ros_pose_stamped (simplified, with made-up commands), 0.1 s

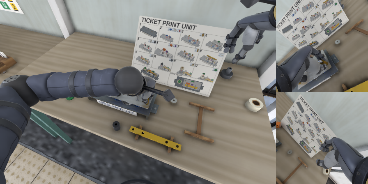R 486 -297 1135, 0 0 -100, 100 -9 0, 36, tips 15 21 125, 23 72 125, 6 73 125, -10 40 66, -21 39 59. L 462 -45 939, 0 0 -100, -91 43 0, 9, tips 15 -35 124, 24 -58 125, 6 -60 125, -10 -40 65, -21 -39 58. Base. Head 0 50. Camera 139 -12 1376, 64 1 -77, 0 -100 -1
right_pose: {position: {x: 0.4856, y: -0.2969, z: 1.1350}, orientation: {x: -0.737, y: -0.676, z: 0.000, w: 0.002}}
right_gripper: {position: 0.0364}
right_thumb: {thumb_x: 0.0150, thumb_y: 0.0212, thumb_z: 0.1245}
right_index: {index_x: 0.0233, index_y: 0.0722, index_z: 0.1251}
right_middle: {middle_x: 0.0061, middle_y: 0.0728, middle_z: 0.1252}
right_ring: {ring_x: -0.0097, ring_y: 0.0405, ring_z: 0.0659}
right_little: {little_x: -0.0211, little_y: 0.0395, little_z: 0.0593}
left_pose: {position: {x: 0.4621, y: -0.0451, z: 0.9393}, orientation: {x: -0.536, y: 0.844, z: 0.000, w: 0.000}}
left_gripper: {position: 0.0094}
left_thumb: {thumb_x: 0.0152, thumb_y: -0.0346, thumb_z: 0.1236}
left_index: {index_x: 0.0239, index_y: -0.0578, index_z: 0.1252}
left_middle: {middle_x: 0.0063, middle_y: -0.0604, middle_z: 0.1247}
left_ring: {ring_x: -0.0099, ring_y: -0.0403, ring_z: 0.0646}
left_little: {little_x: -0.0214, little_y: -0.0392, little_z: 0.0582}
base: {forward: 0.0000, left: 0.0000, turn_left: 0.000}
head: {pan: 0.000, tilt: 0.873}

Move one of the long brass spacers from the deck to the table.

right_pose: {position: {x: 0.4853, y: -0.2968, z: 1.1352}, orientation: {x: -0.737, y: -0.676, z: -0.001, w: 0.003}}
right_gripper: {position: 0.0367}
right_thumb: {thumb_x: 0.0148, thumb_y: 0.0205, thumb_z: 0.1244}
right_middle: {middle_x: 0.0060, middle_y: 0.0728, middle_z: 0.1251}
right_ring: {ring_x: -0.0098, ring_y: 0.0402, ring_z: 0.0660}
right_little: {little_x: -0.0208, little_y: 0.0395, little_z: 0.0595}
left_pose: {position: {x: 0.4617, y: -0.0449, z: 0.9397}, orientation: {x: -0.537, y: 0.844, z: 0.001, w: 0.000}}
left_gripper: {position: 0.0000}
left_thumb: {thumb_x: 0.0161, thumb_y: -0.0442, thumb_z: 0.1205}
left_index: {index_x: 0.0226, index_y: -0.0507, index_z: 0.1226}
left_middle: {middle_x: 0.0062, middle_y: -0.0550, middle_z: 0.1223}
left_ring: {ring_x: -0.0099, ring_y: -0.0403, ring_z: 0.0616}
left_little: {little_x: -0.0204, little_y: -0.0402, little_z: 0.0552}
base: {forward: -0.0001, left: 0.0001, turn_left: 0.000}
